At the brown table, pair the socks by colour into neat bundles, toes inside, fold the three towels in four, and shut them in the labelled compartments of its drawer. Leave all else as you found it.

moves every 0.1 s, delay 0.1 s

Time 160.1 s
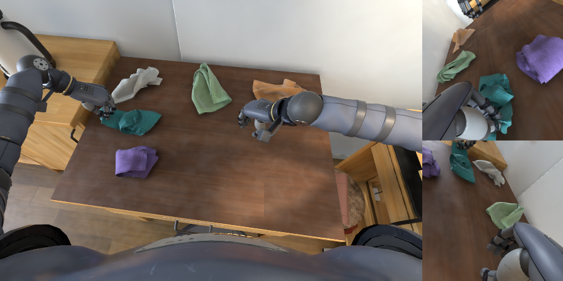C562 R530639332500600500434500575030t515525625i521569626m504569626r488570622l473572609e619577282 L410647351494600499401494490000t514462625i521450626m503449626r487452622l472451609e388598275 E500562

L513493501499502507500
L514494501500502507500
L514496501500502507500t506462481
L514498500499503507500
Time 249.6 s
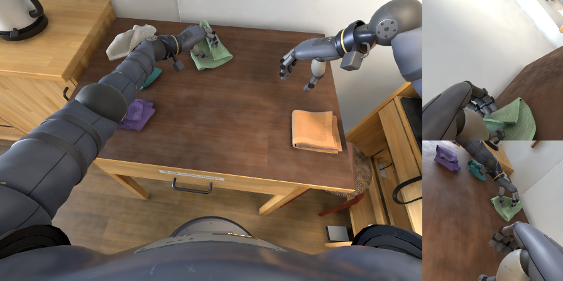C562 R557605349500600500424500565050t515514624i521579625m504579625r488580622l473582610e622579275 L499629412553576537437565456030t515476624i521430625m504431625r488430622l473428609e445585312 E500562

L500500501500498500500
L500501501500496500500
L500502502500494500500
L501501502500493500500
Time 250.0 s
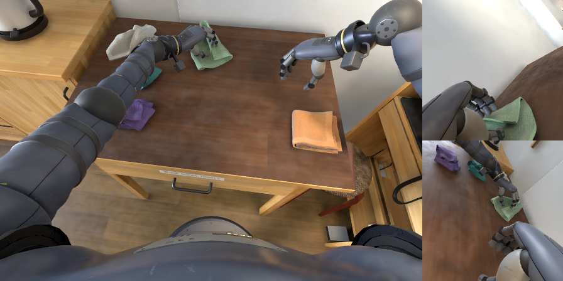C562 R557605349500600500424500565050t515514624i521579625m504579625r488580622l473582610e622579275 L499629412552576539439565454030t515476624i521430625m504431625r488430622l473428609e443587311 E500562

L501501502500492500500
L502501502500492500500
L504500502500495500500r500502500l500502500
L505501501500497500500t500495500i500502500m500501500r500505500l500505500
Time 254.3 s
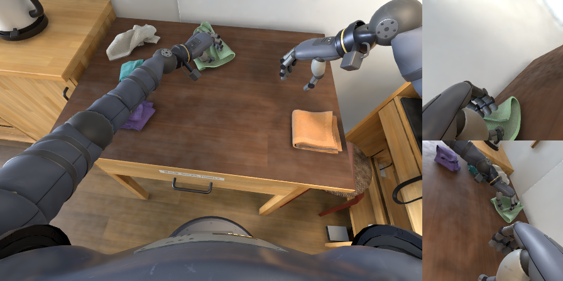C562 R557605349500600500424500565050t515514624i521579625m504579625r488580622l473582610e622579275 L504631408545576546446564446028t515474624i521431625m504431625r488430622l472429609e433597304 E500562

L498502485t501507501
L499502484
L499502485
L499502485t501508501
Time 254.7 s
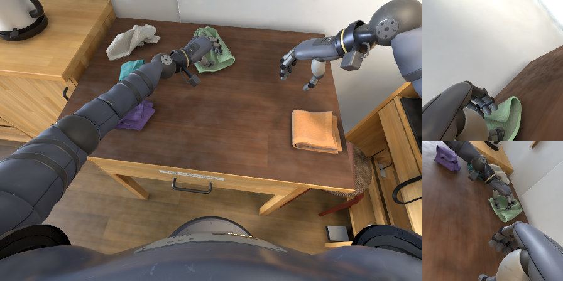C562 R557605349500600500424500565050t515514624i521579625m504579625r488580622l473582610e622579275 L503631402545576546446565446029t515474624i521431625m504431625r488430622l472429609e425598302 E500562

L500502485
L500502484
L499502484
L499503484
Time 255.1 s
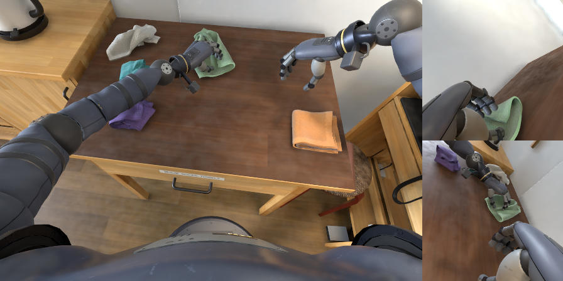C562 R557605349500600500424500565050t515514624i521579625m504579625r488580622l473582610e622579275 L503630395545576546446565446029t515475624i521431625m504431625r488430622l472429609e417594302 E500562

L499503485e485480505
L499503484t502508501e488484504
L500503484
L499503485
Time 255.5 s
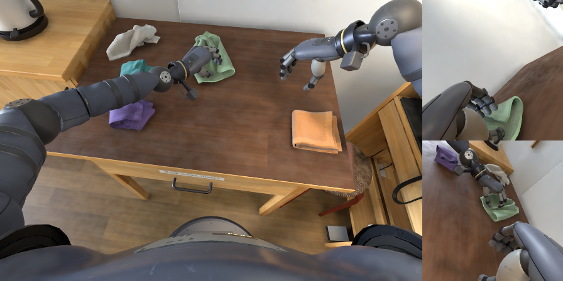C562 R557605349500600500424500565050t515514624i521579625m504579625r488580622l473582610e622579275 L503630389546576546446565446029t515475624i521431625m504431625r488430622l472429609e410586304 E500562

L499503486t501509501
L499503487
L500503490
L500503493
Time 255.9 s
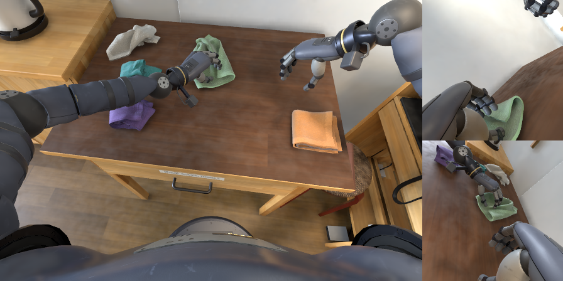C562 R557605349500600500424500565050t515514624i521579625m504579625r488580622l473582610e622579275 L502630383546576546446565446029t515475624i521431625m504431625r488430622l472429609e407581305 E500562

hold
hold
hold
L500501498
L501498497
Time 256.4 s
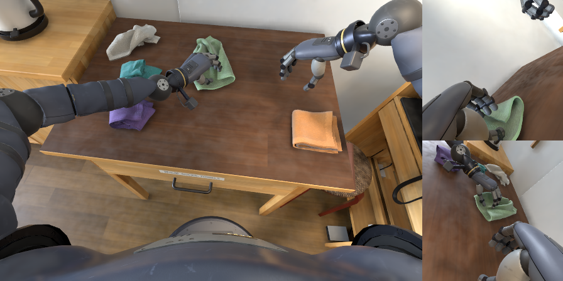C562 R557605349500600500424500565050t515514624i521579625m504579625r488580622l473582610e622579275 L502630382546576546446565446030t515475624i521431625m504431625r488430622l472429609e406580305 E500562

L503494495t500509500
L505492494
L509493494500498499500t500503500
R500499500 L511496494501495499500t500496500
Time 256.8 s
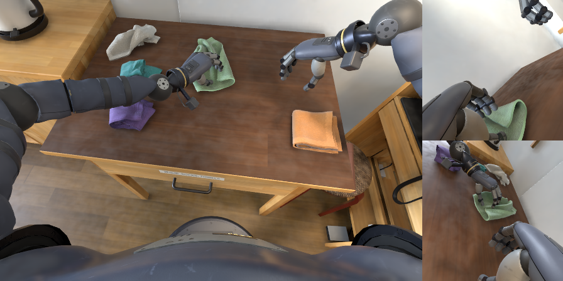C562 R557605349500600500424501565050t515514624i521579625m504579625r488580622l473582610e622579275 L503628380546577545446564446038t515483625i521431625m504431625r488430622l472429609e406576306 E500562

L511498493502492499500t500493500
L511499494502489499500t500493499
L511500495501487499500
L510500495501487499500t500498500
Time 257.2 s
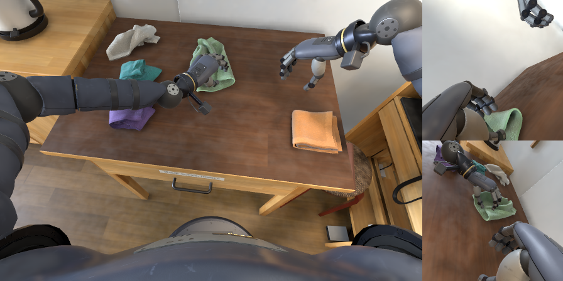C562 R557604349500600500424501565050t515514624i521579625m504579625r488580622l473582610e622579275 L508627377541575552454567441032t515478625i521431625m504431625r488430622l472429609e410574309 E500562

L510501496502487499500
L510501498502487499500
L508502500502488499500
L507503501502488500500
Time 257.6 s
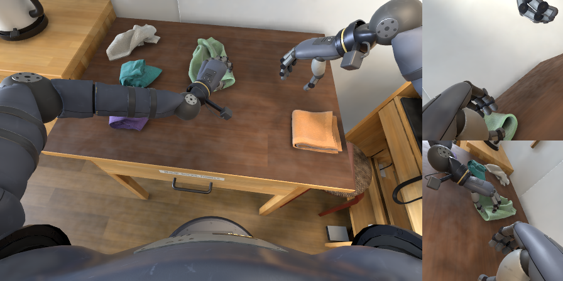C562 R557604349500600500424501565050t515514624i521579625m504579625r488580622l473582610e622579275 L512627376531573561468569435030t515476624i521431625m504431625r488430622l472429609e417577311 E500562

L507503502501487500500
L507504502501487499500
L506504504501488500500
L506504506501490500500e520517495
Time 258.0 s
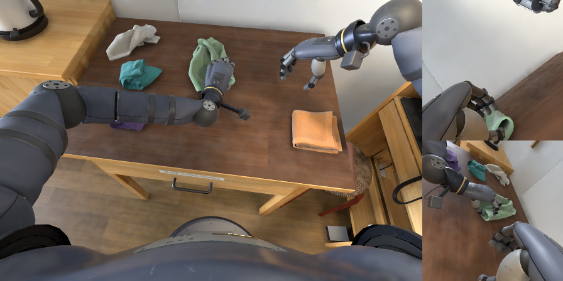C562 R557604349500600500424501565050t515514624i521579625m504579625r488580622l473582610e622579275 L515629377519571568481570431030t515476625i521431625m504431625r488430622l472429609e427583311 E500562

L504503508501494500500e513516494
L501502509e506510496
L500501508e502506497
L500501505e501505497
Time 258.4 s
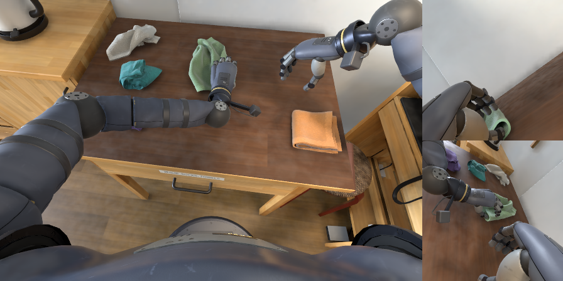C562 R557605349500600500424500565050t515514624i521579625m504579625r488580622l473582610e622579275 L516630380512571570488571430030t515475624i521431625m504431625r488430622l472429609e432589309 E500562

Le500504498
L500500501t499501500
Lt499502500
hold
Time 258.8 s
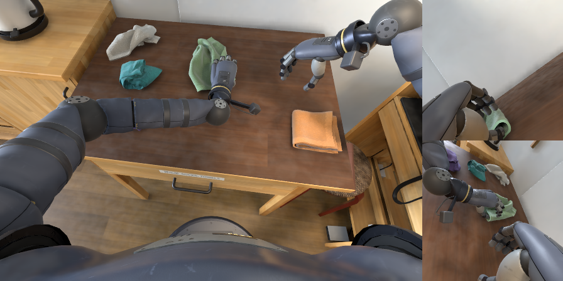C562 R557604349500600500424500565050t515514624i521579625m504579625r488580622l473582610e622579275 L516630382512571570488571430029t515475624i521431625m504431625r488430622l472429609e433590309 E500562

hold
L500500501
L501499502e500505497
L501498503e501507496
L500498504e501506496
L500498505e501505497
